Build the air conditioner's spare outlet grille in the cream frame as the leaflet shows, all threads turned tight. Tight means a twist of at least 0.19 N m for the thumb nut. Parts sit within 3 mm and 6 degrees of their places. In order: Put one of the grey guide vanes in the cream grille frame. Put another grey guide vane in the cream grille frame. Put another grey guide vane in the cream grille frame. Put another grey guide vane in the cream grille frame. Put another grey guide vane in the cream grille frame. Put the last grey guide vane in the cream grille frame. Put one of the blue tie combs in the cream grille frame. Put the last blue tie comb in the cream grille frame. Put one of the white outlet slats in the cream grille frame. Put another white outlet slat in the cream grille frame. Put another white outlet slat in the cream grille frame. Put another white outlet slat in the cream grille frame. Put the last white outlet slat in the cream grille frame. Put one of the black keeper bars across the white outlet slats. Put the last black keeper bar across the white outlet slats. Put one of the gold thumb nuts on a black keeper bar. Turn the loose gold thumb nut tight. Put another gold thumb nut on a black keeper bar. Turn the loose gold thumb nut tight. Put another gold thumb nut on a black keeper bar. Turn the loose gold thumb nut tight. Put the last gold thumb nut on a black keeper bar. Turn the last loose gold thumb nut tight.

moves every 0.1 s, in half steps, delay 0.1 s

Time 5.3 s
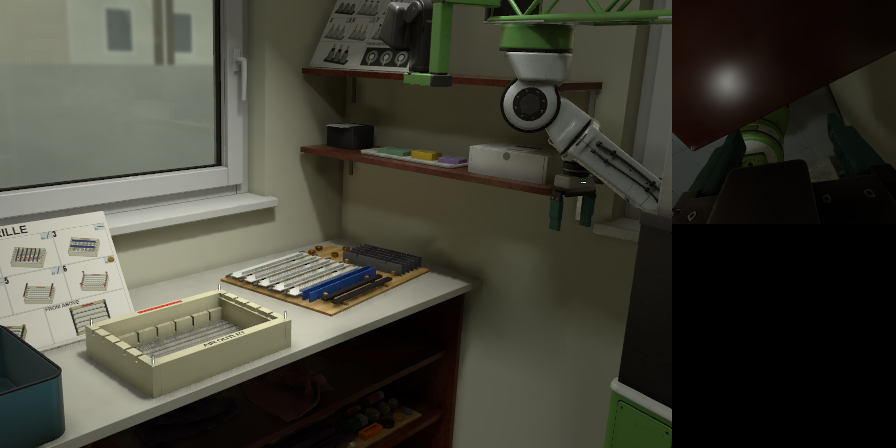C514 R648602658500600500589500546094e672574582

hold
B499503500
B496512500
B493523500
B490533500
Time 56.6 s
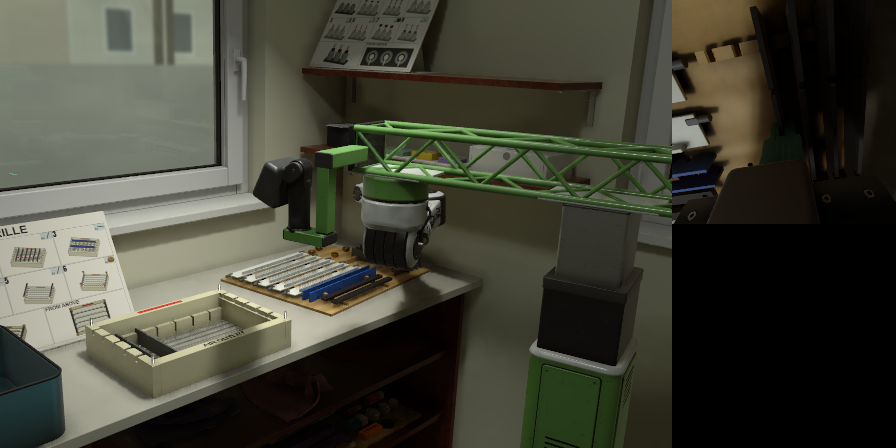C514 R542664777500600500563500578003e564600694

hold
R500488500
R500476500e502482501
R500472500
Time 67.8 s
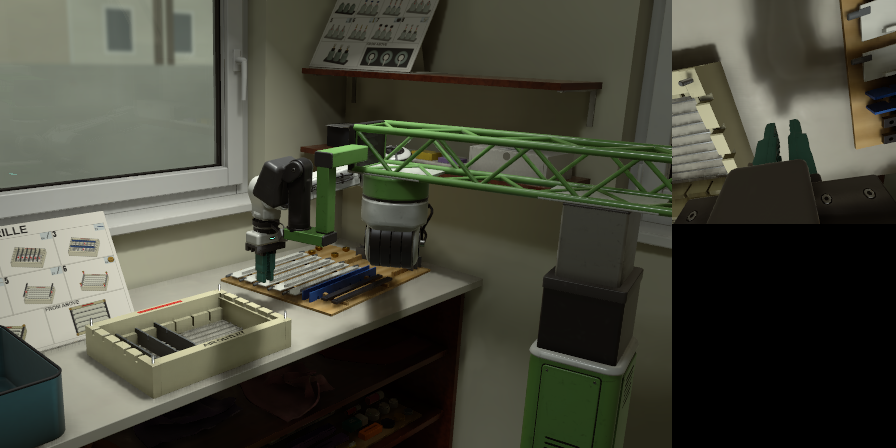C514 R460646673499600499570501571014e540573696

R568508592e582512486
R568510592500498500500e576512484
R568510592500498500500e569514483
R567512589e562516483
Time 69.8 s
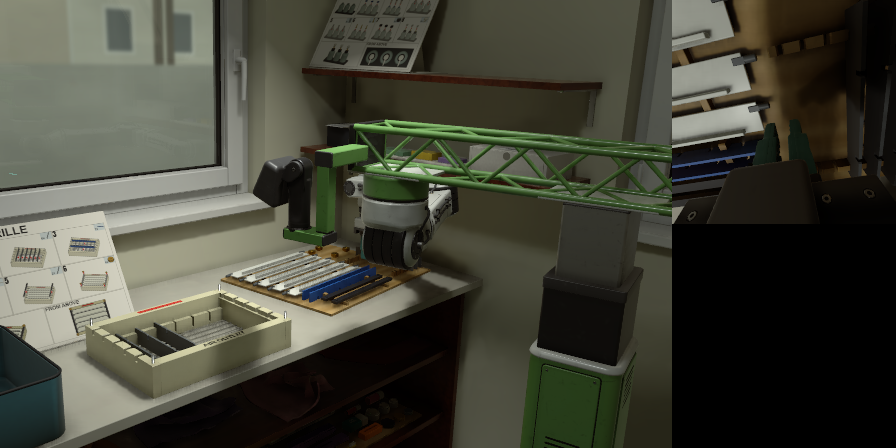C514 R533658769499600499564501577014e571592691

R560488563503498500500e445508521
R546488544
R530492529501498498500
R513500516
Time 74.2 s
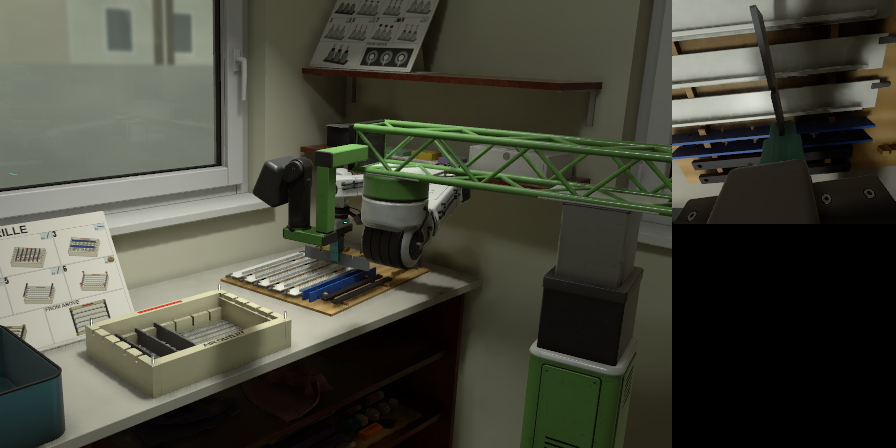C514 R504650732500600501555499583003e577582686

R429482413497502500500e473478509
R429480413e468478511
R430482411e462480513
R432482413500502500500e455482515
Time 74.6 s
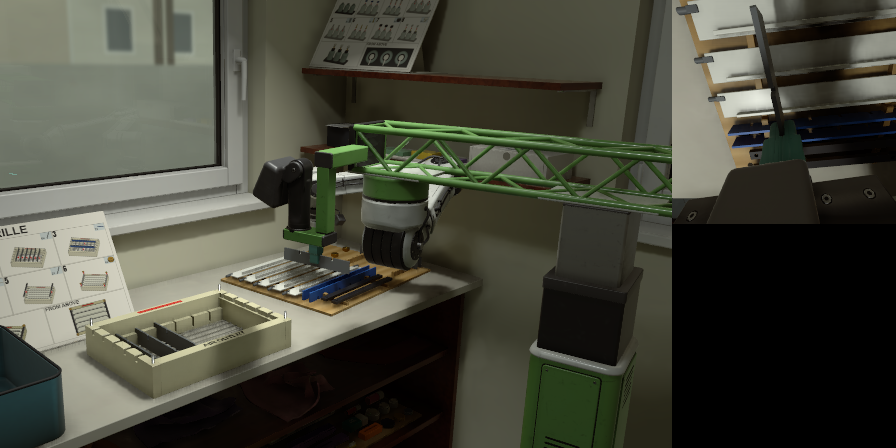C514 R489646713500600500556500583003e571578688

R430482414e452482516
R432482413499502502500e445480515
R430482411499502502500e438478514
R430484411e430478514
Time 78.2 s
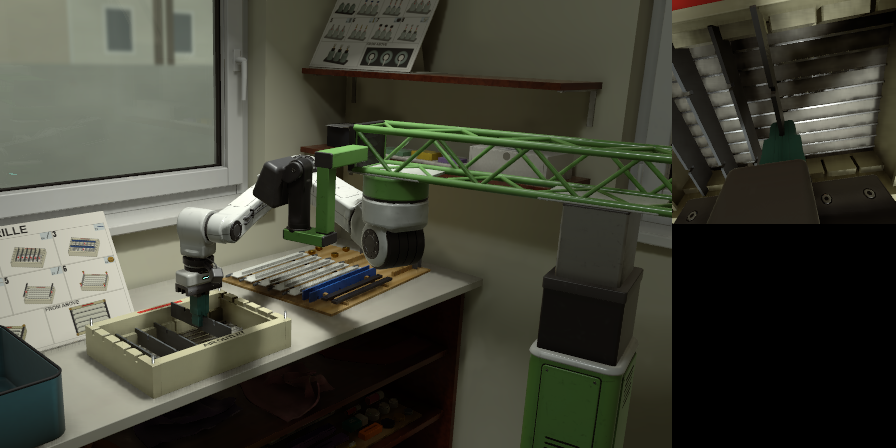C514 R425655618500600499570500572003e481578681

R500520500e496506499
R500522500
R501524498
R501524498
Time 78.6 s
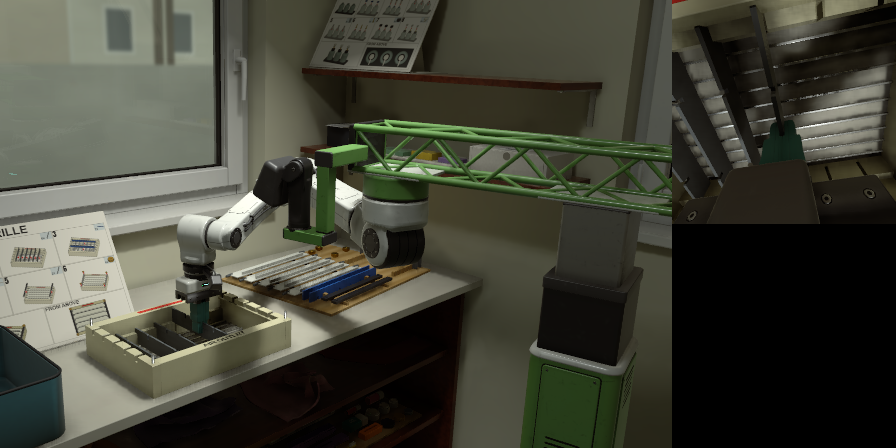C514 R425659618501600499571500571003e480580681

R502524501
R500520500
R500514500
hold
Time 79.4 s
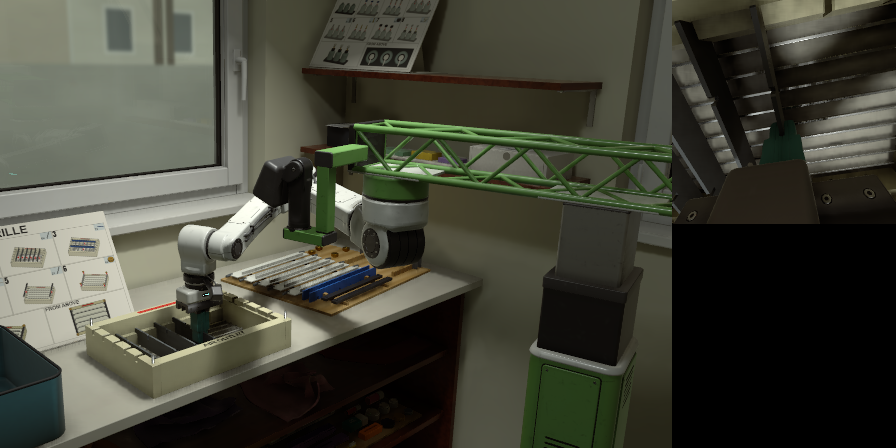C514 R425665618500600500571500571003e479584681

hold
R500500500500500500500
hold
R500500500500500500511
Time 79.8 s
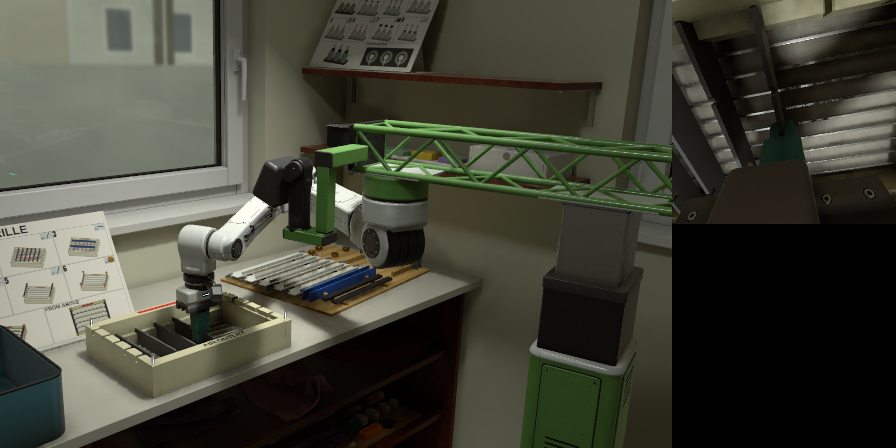C514 R425665618500600500571500571003e479584681

hold
hold
hold
hold
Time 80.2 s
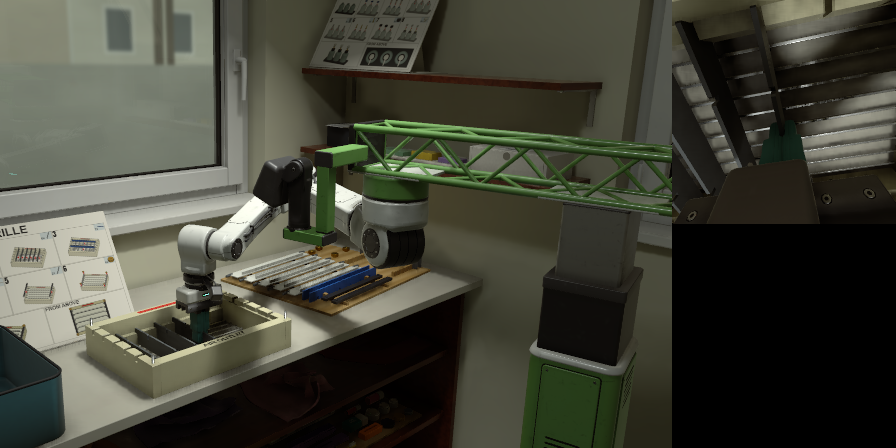C514 R425665618500600500571500571009e479584681

hold
hold
hold
hold
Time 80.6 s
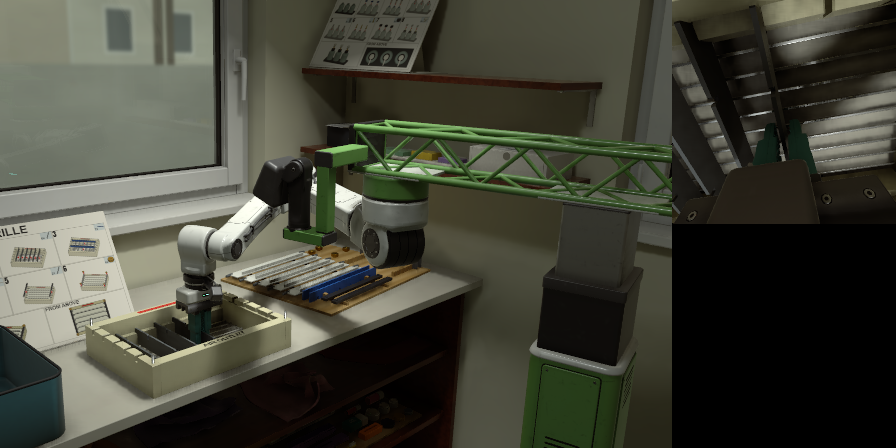C514 R425665618500600500571500571014e479584681

hold
hold
hold
R501480498
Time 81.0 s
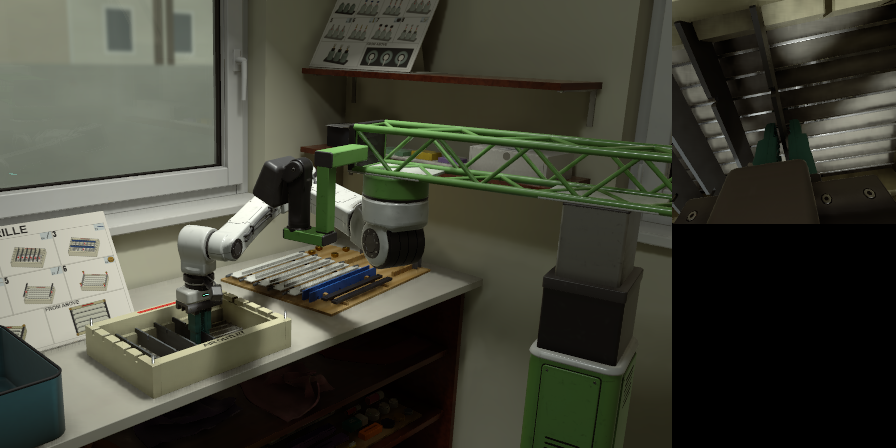C514 R425665618500600500571500571014e479584681

R503460500
R505446507
R512442514498498499500
R529442538498496499500e551460520
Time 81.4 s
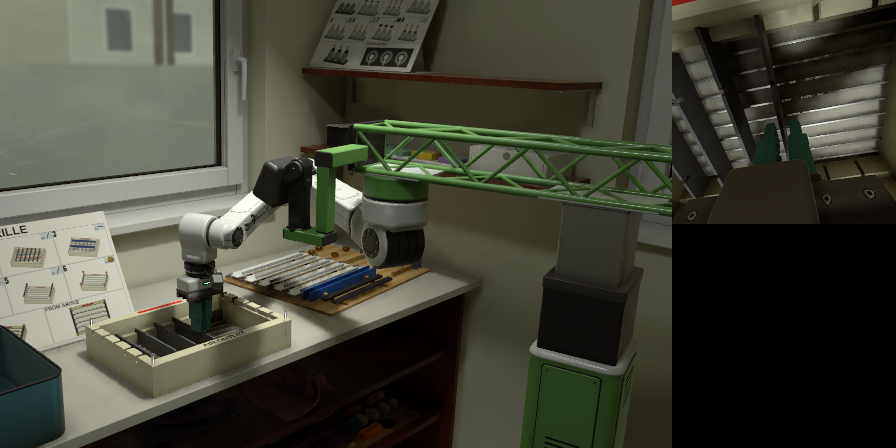C514 R426656619500600500571500571014e481580682

R547450563500494500500e578462534
R559462580500492500500e596474540
R563476585500492500500e604486539
R566486588500494500500e611490534
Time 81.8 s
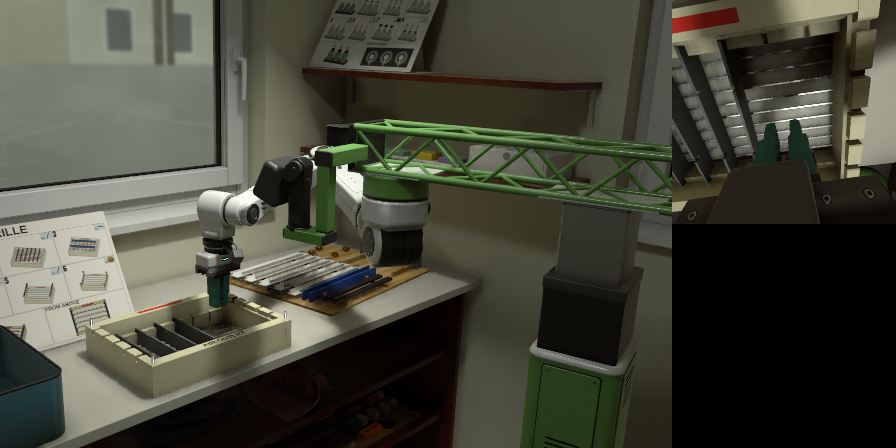C514 R436647632500600499567500574014e496573688

R568492587501494498500
R568496587
R568498587500496500500
R570500589e613504508
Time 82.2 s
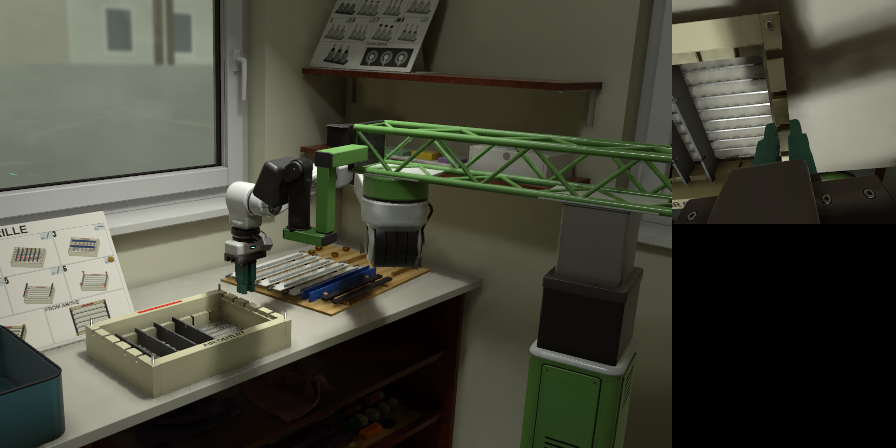C514 R450645651500600500565500576014e519572695

R571502587
R570504586501500498500
R570504586
R570504586e595508483
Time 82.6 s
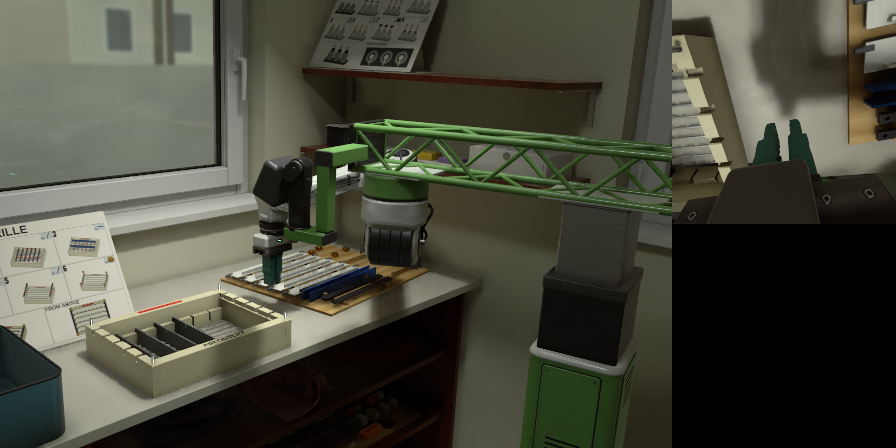C514 R465646670500600499564500577014e543574696

R573506586e591506478
R573508586501502498500e583510476
R573508586e575514476
R570506586500502500500e570510473
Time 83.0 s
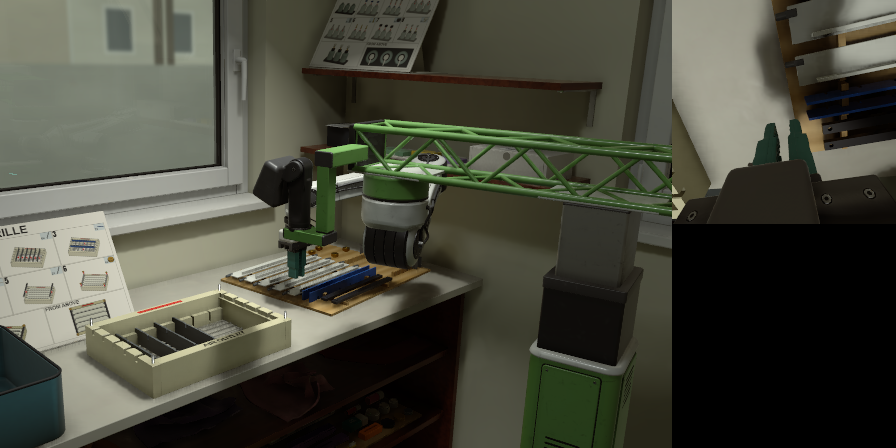C514 R480647688500600500564500577014e563577692

R570506586
R571508584
R571510584
R573508586501502498500e540508478
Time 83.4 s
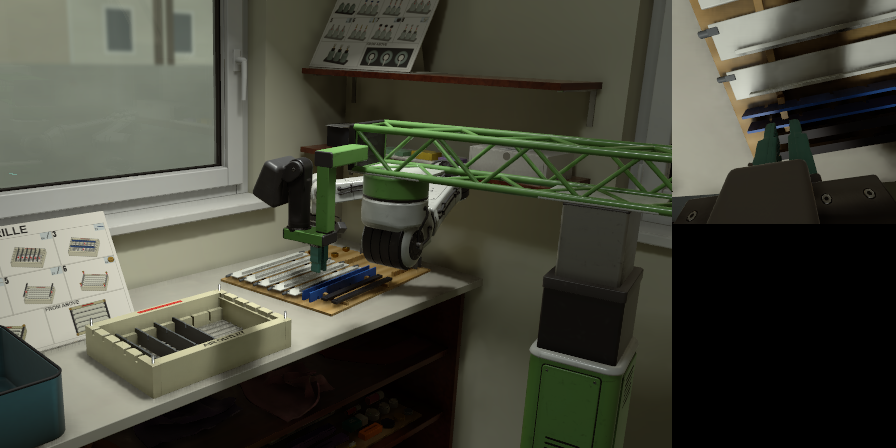C514 R495649706500600499565501576014e576580686

R573508586e533506480
R571508584e528510484
R572510583e522516489
R572510583e517516491
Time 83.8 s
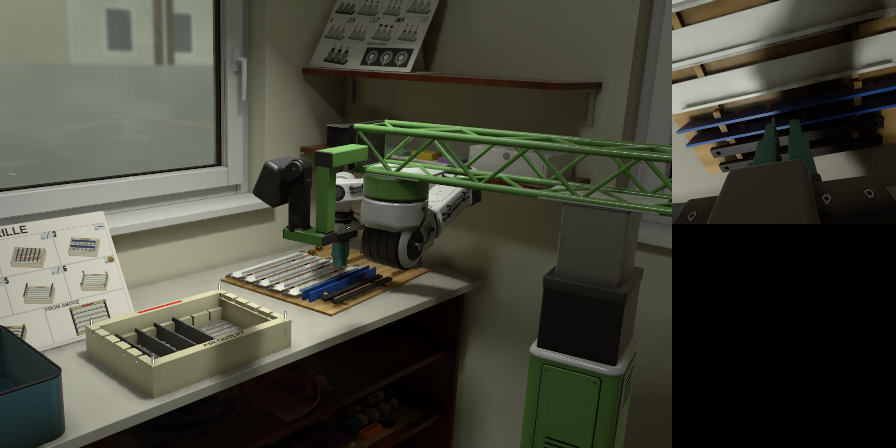C514 R510651724500600499565500576014e583582683

R573510581501498498500e512518494
R570512579e507518498
R564510571500498500500e502514501
R549508554e498510503
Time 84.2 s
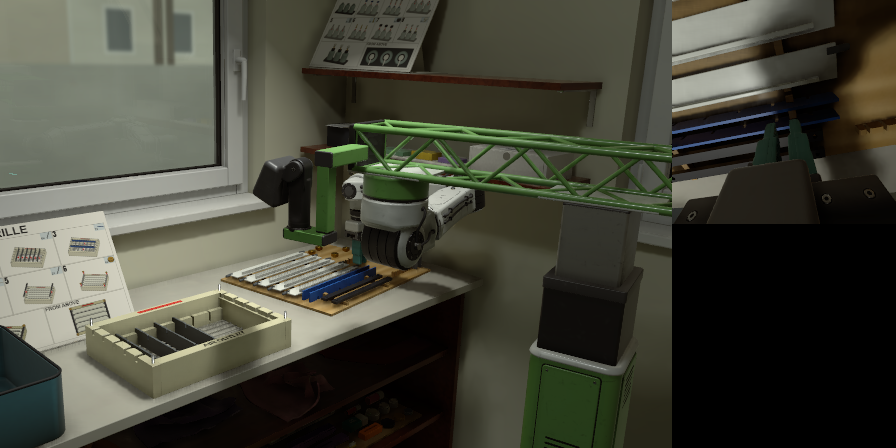C514 R523653739501600499564500576014e586586682

R531504535e496502502
R515502517e500504500
hold
hold
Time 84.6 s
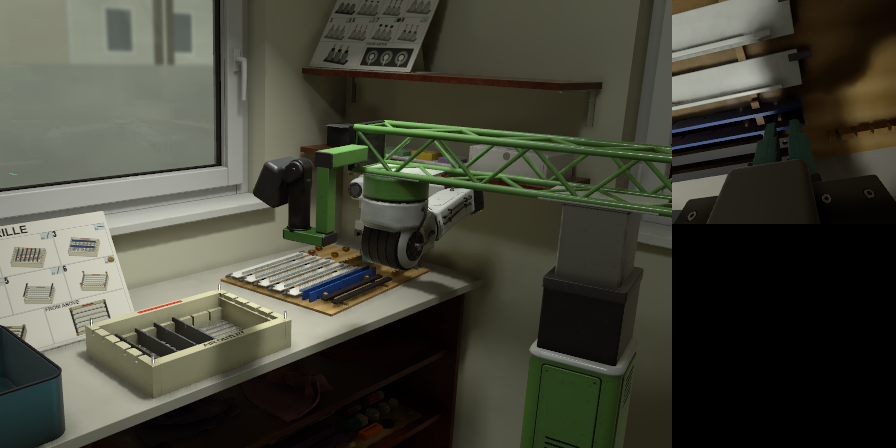C514 R531654748500600499564501577014e585588682

hold
hold
R499498502e504520498
Re506544499
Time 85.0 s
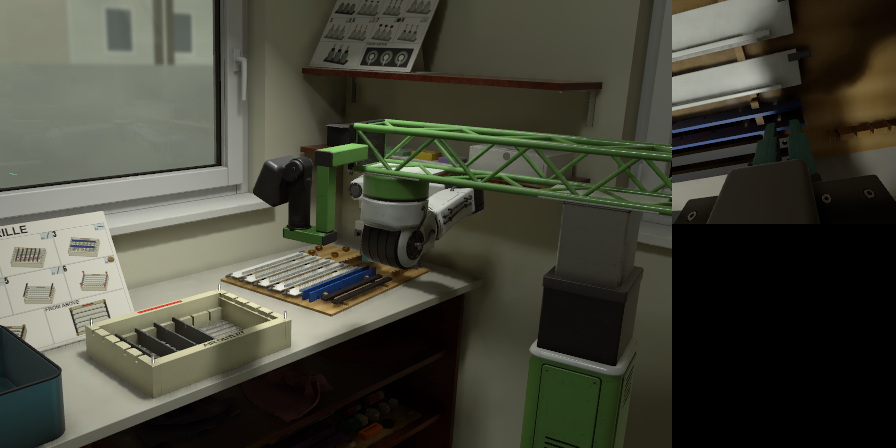C514 R531654748500600499564500577014e586588682

Re503552500
Re503548500
hold
hold
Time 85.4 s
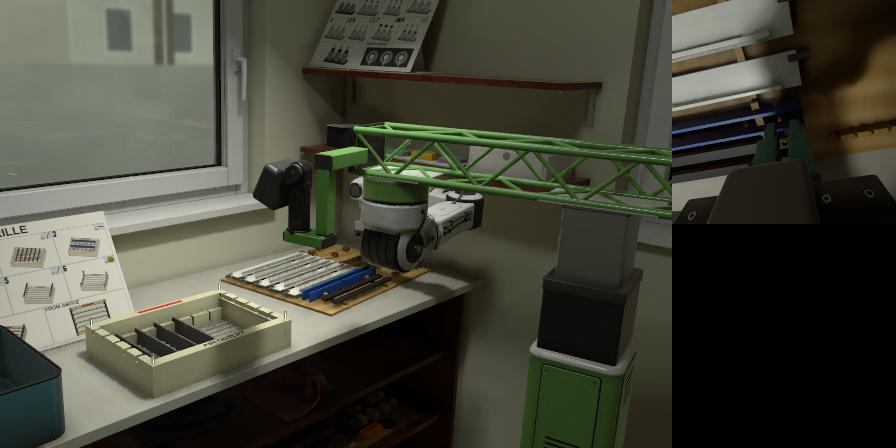C514 R531654748500600499564500577014e586598682

hold
hold
R508502509
R518506522
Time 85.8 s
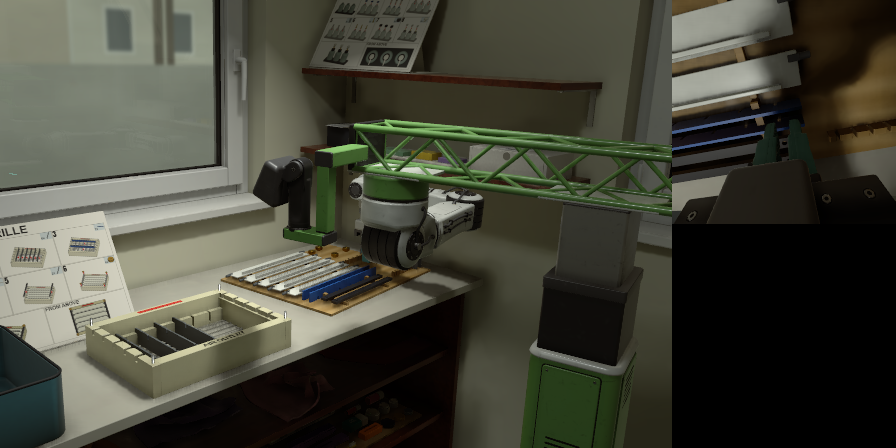C514 R531654748501600499564500577014e586598682

R533510539500498500500
R543512552
R554514563
R559514570503498500500
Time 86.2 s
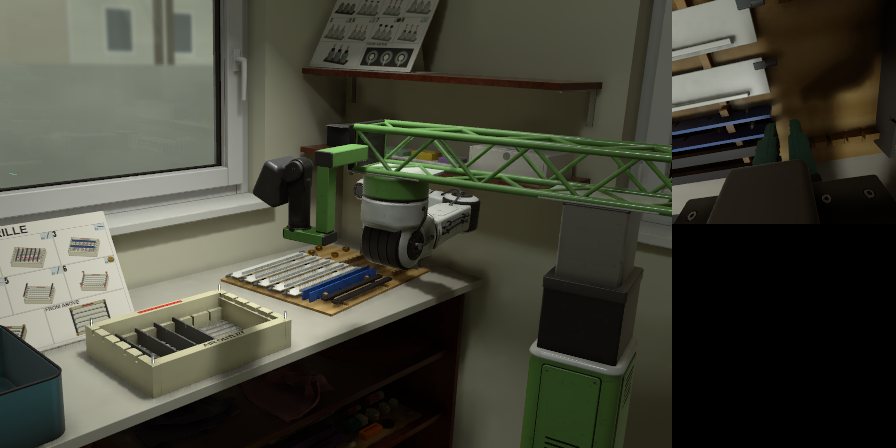C514 R537656755500600499563500577014e584600684

R561506574
R560494573
R552486567e444484529
R545484556e442480528
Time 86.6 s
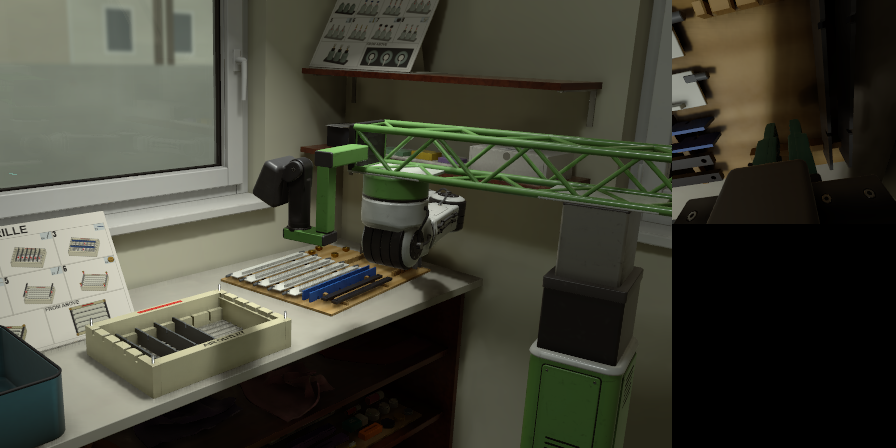C514 R551657772500600500563500578014e576601689

R532488543503498500500
R522494527
R510498513
hold
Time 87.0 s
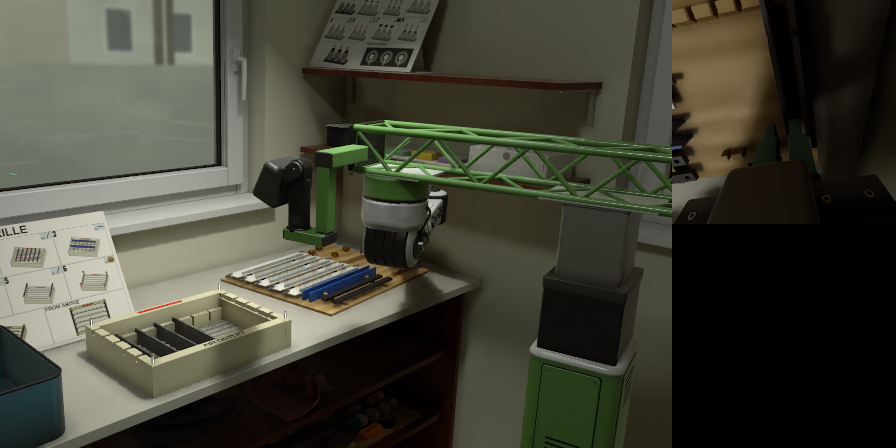C514 R557656780500600500562500578014e565599694

hold
hold
R502510501
R502522501
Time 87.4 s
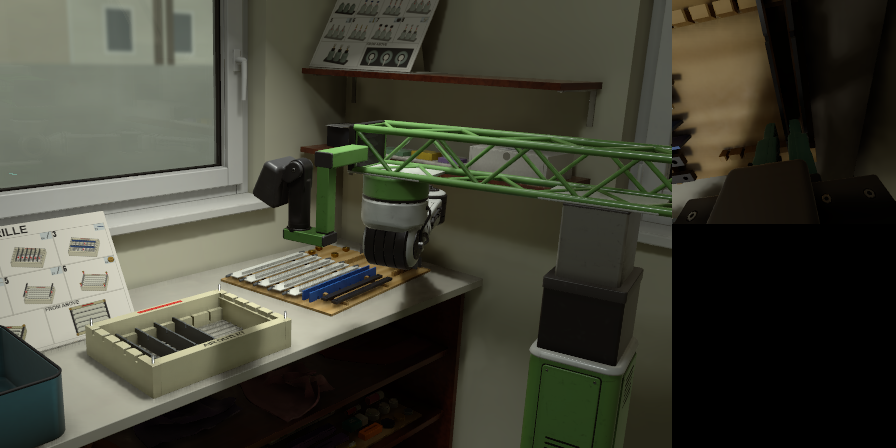C514 R557656780500600501562499578014e564598694

R500530500497502500500
R500528500
R500526500500500500500
R500522500
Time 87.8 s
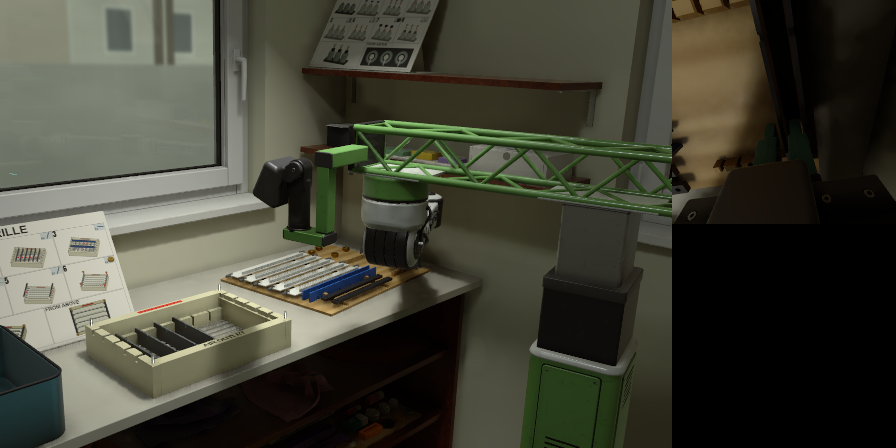C514 R557662780500600500563500578014e562601695

R500512500
hold
hold
R501500498500500500486
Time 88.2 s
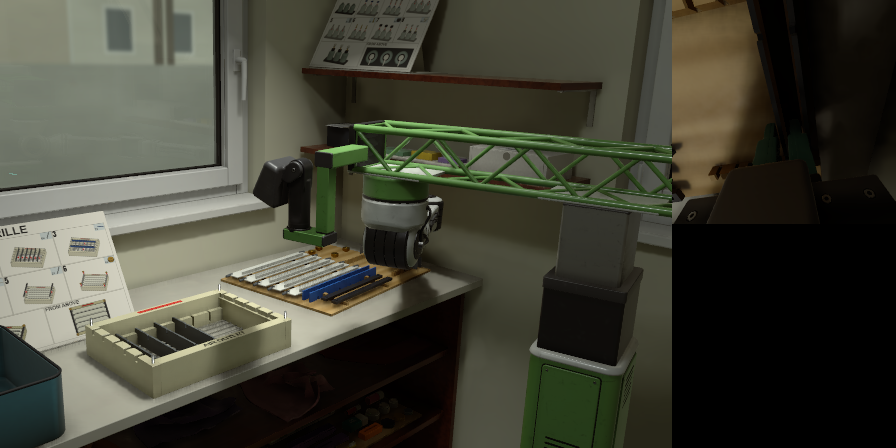C514 R557664780500600500562500578014e562603695

hold
hold
hold
hold
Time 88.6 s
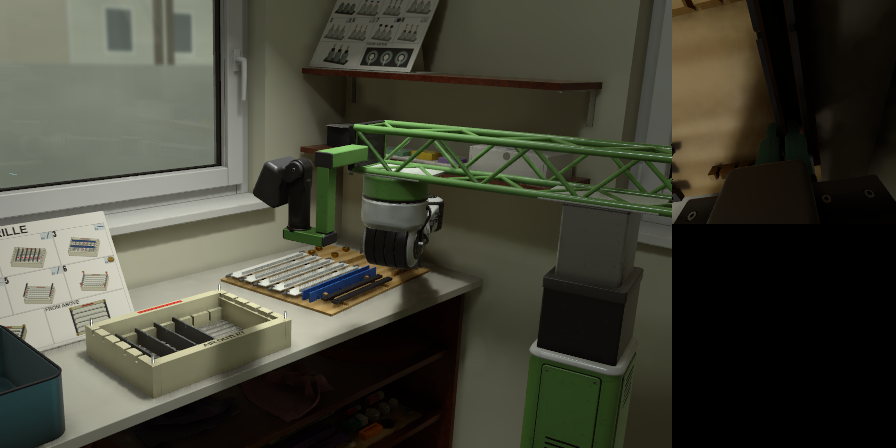C514 R557664780500600500563500578005e562603694

hold
hold
hold
R500482500
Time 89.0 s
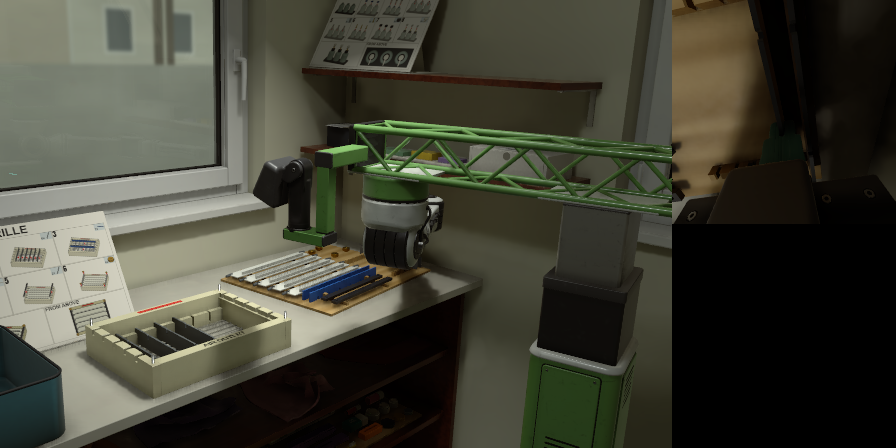C514 R557664780500600500562500578003e562603694

R498468499
R495468496
R487480490500498500500
R471486472500496500500e546492480
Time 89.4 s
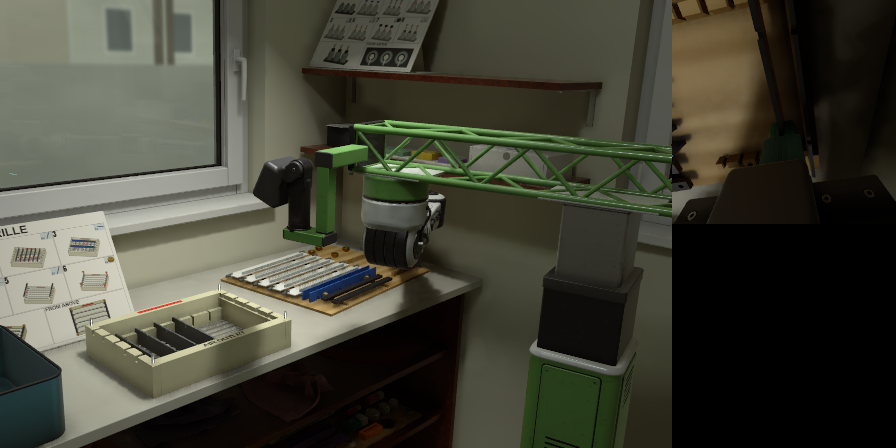C514 R557660780500600500562500578003e563601694

R456488455500496500500e560490476
R442490441499494502500
R434494435499492502500
R434490435
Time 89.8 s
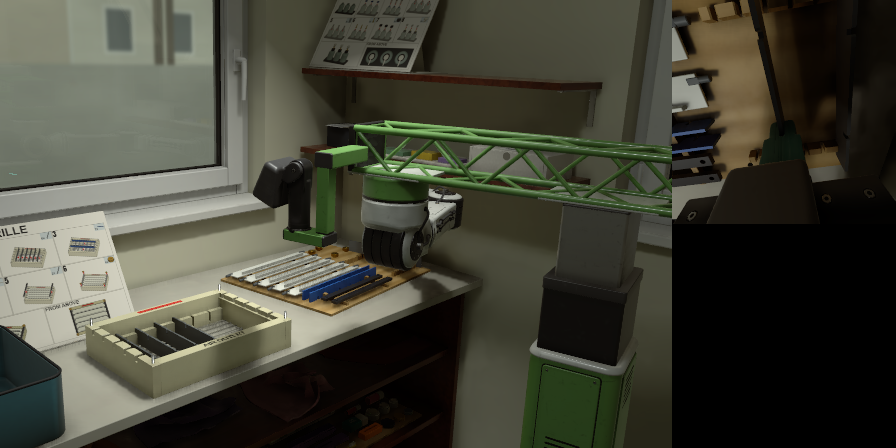C514 R547657770500600500559500581003e574600690

R439492439499496502500e529498482
R442490441499496502500e523490487
R445488441
R446488439499498502500
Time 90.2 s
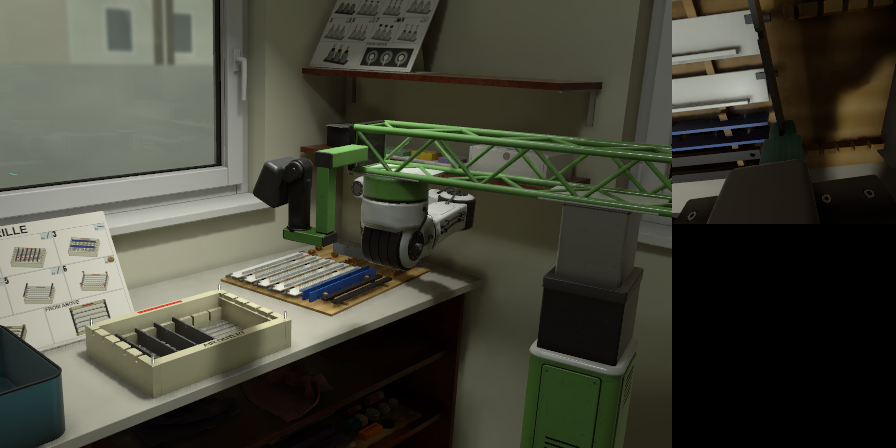C514 R534655757500600500557500582003e581599686

R444486435
R438484427e508494496
R431482420e504488498
R431480417
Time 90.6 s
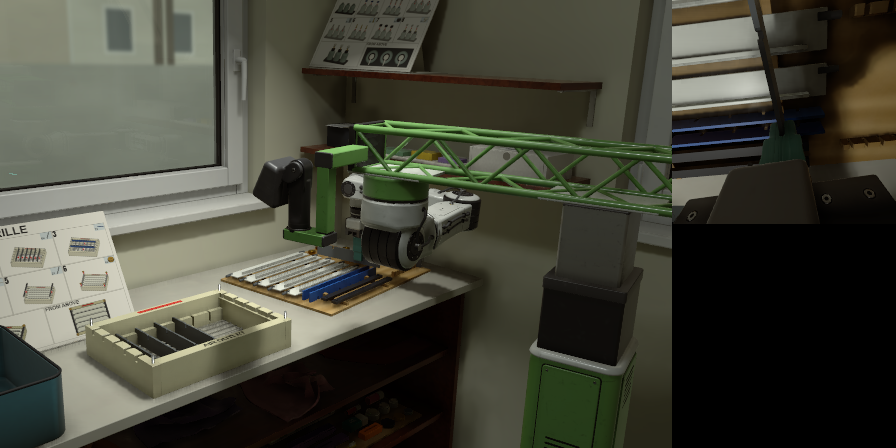C514 R523653745500600500556500583003e584599684

R432480415
R430478414498502499500e485484509
R430476414e480478512
R430476414499502502500e476482514
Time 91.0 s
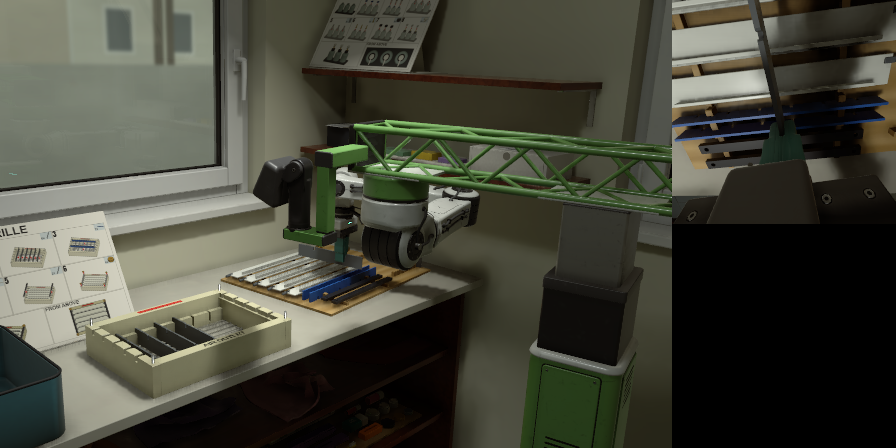C514 R507648724501600500557499582003e583596684

R430474414499504502500e472478516
R430478414
R432476413500504500500
R433476414
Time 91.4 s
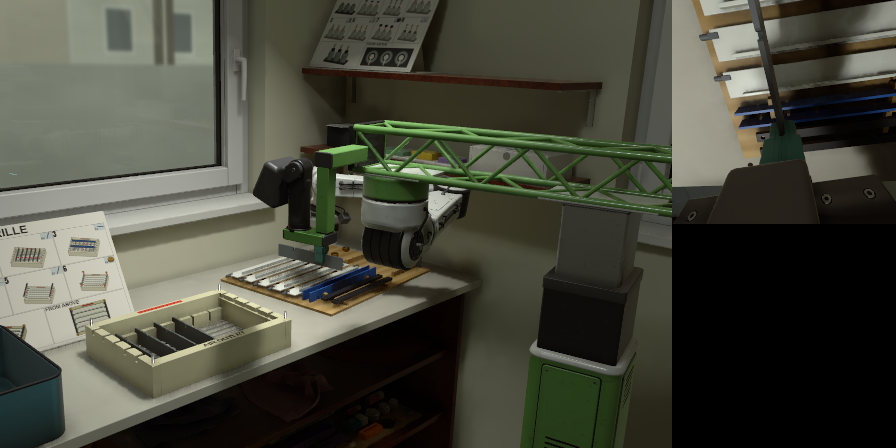C514 R492643706500600500558500581003e577592688

R433478414499502502500e446476523
R434480412499502502500e439472523
R434482409e431472522
R434484409498502499500e426474523
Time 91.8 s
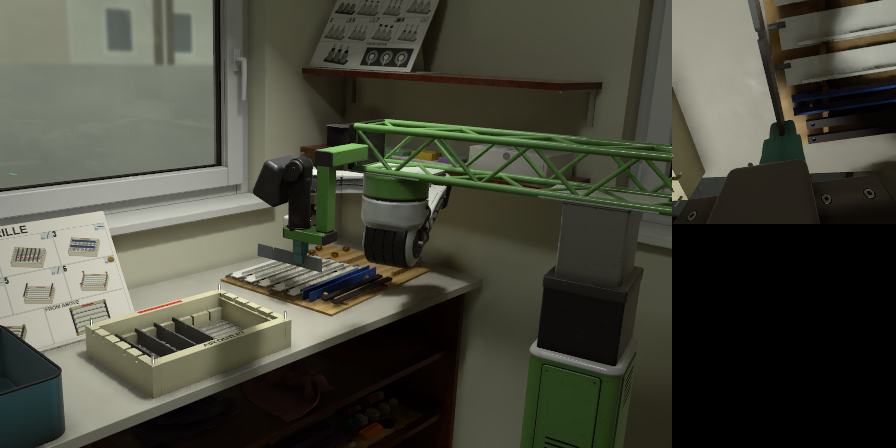C514 R478639687500600500560500580003e566587692

R437482409e415474520
R438486407499502502500e414478516
R438490407e410476510
R441494404
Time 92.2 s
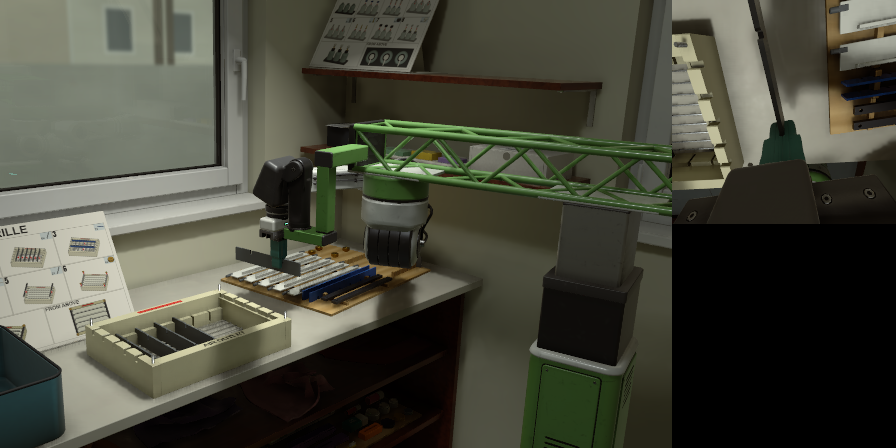C514 R465636668500600500561500579003e548581697

R443496404
R447502402500498500500
R450508402
R453516399499496502500
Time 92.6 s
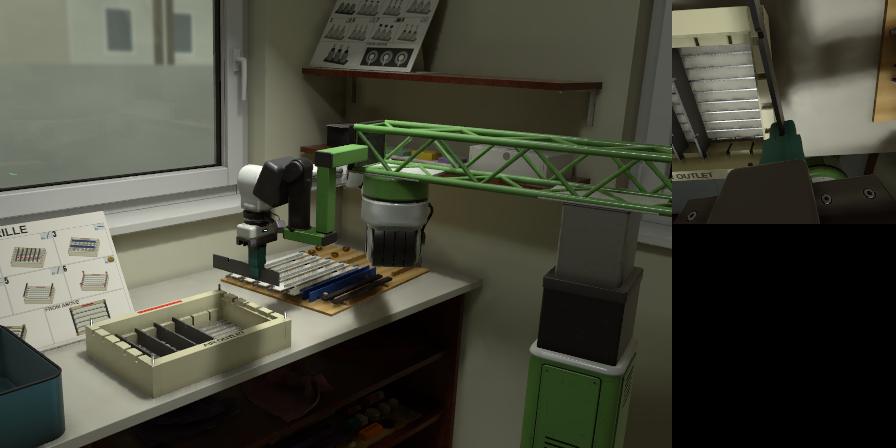C514 R453636647500600500561500579003e527577697

R457524400499494502500e393494477
R462530406e399502473
R468534418500496500500e409512474
R476534443e434518481
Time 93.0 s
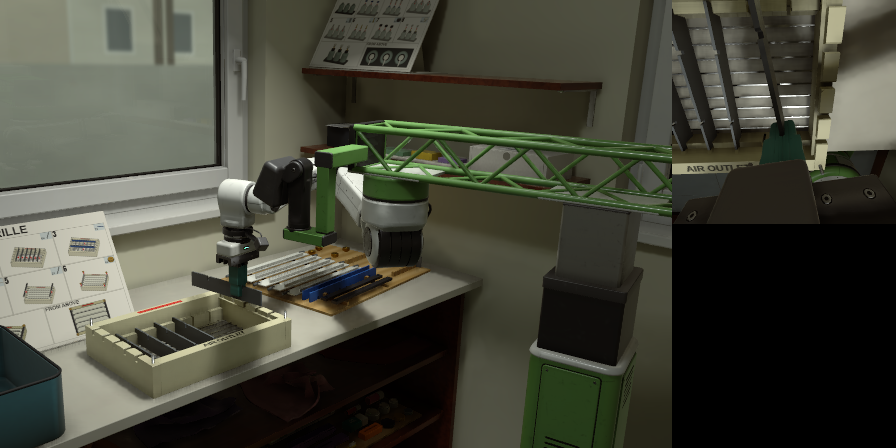C514 R445641627500600500559500581003e504576692

R486530469
R496518489
hold
R500500500
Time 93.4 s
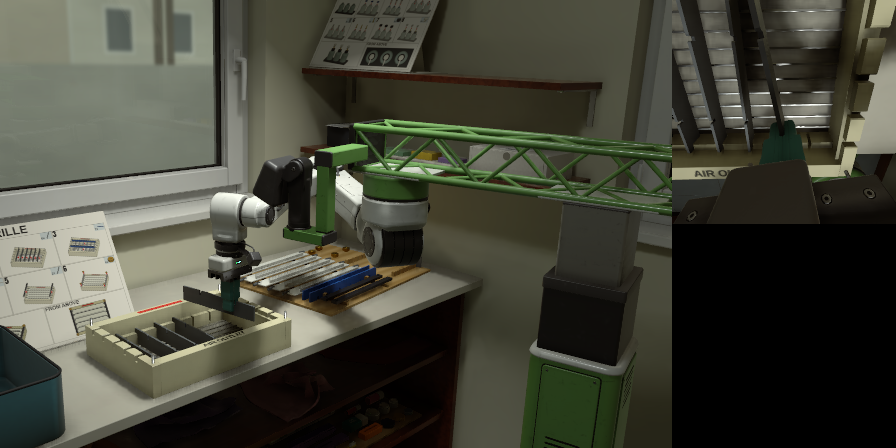C514 R442646621500600500558500582003e494579689

hold
hold
R500506500
R500514500
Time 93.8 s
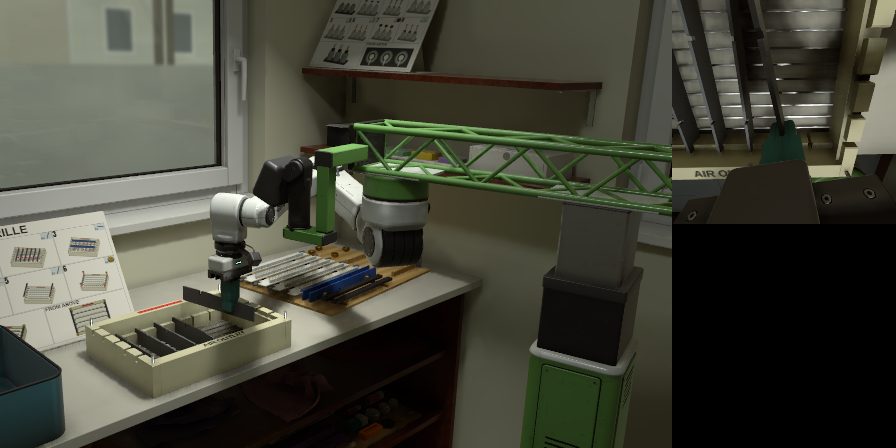C514 R442647621500600500558500582003e494579689

R500520500500502500500
R500520500500504500500
R498516499500508500500
R498512496500510500500
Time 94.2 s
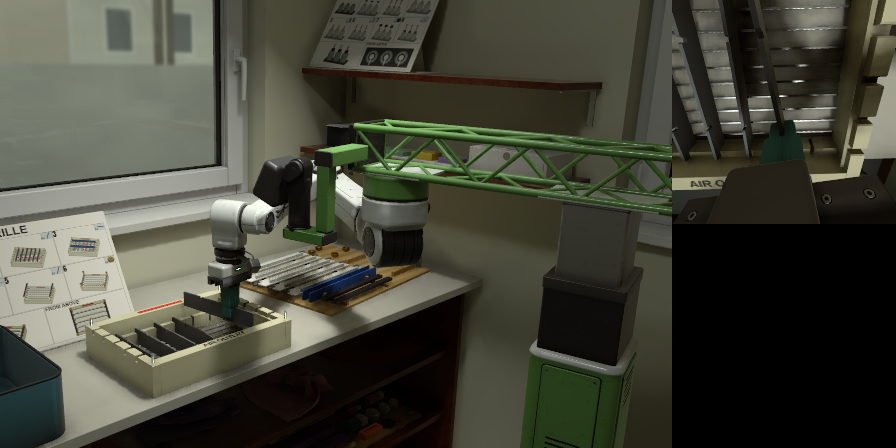C514 R442651621500600500559500580003e493582689

R497510498500510500500
R497510498500510500500
R498508499500510500500
R498508496500510500500
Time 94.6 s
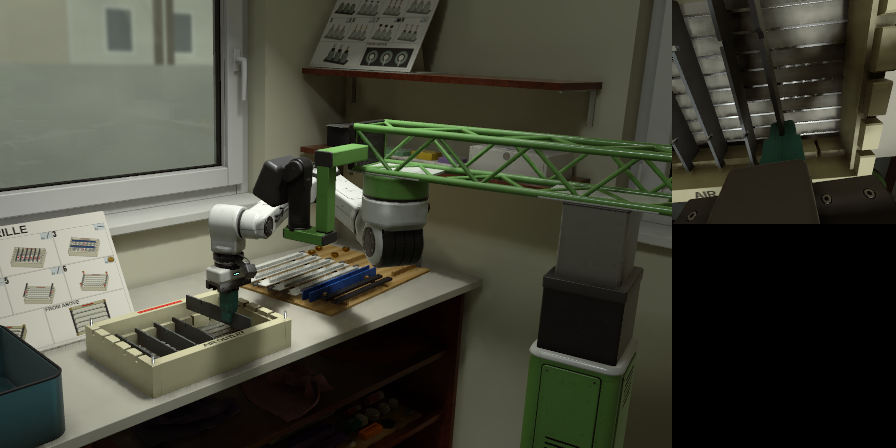C514 R441653620500600500565500576003e492584689

R498510496499510502500
R498514496500510500500
R500516500500506500500
R500520500
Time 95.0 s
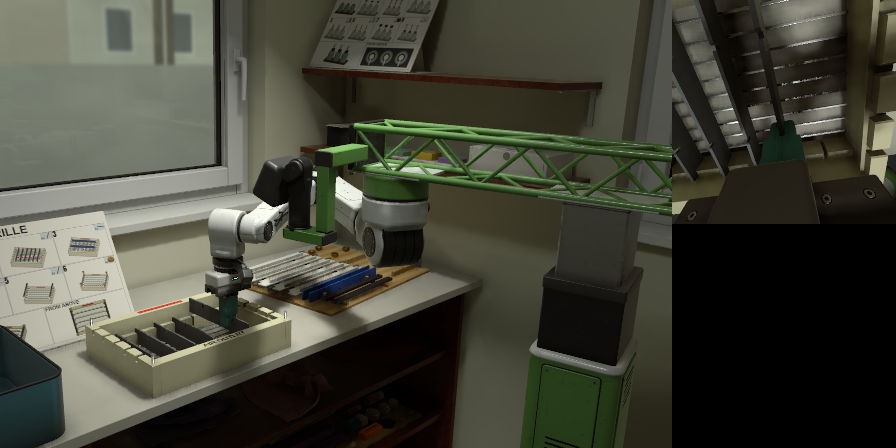C514 R441656620500600500571500571003e491585689

R500522500
R501524498e497510500
R500524500
R500524500
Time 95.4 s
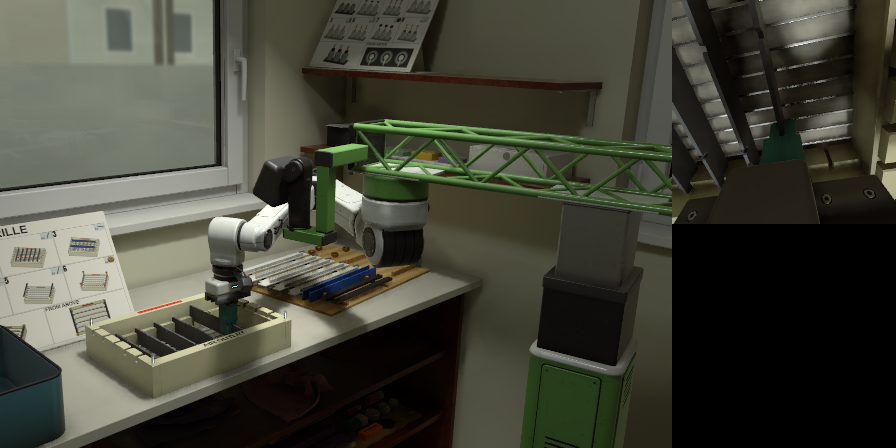C514 R441660620500600499571500571003e491588689

R500520500
R500514500
R500506500
hold
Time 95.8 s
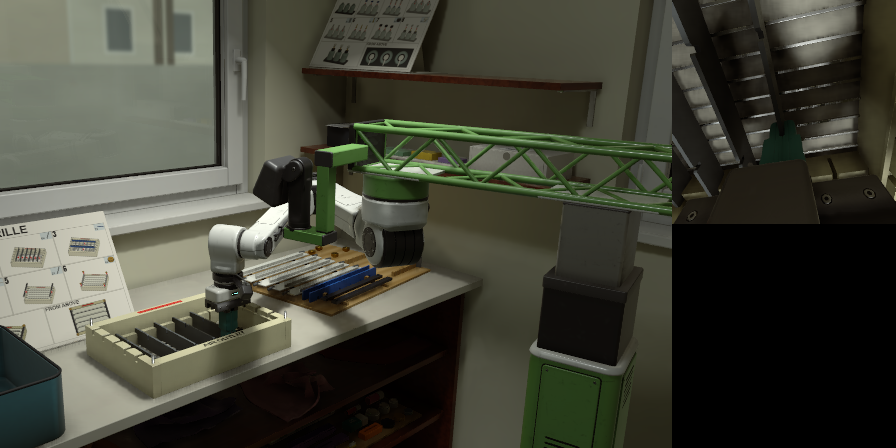C514 R441665620500600499571500571003e490591689

hold
R500500500500500500511
hold
hold
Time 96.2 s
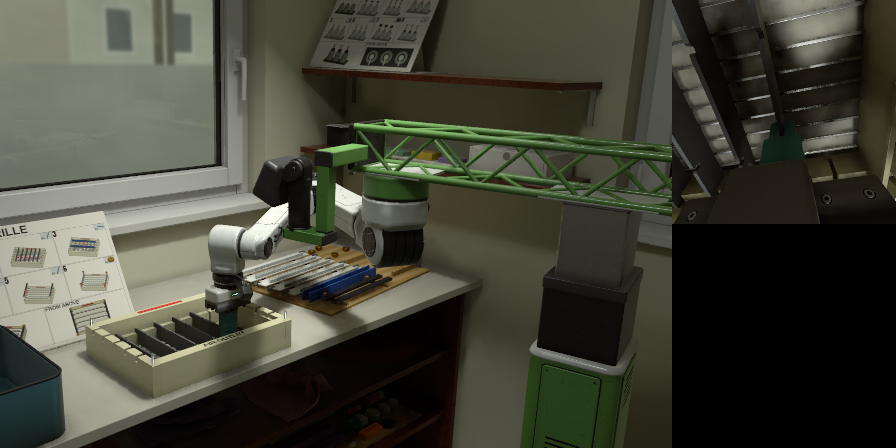C514 R441665620500600500571500571003e490591689

hold
hold
hold
hold
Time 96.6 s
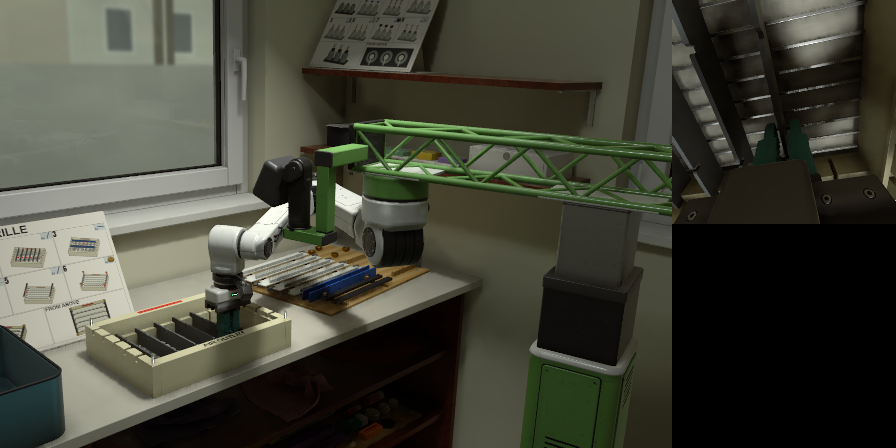C514 R441665620500600500571500571014e490591689

hold
hold
hold
hold
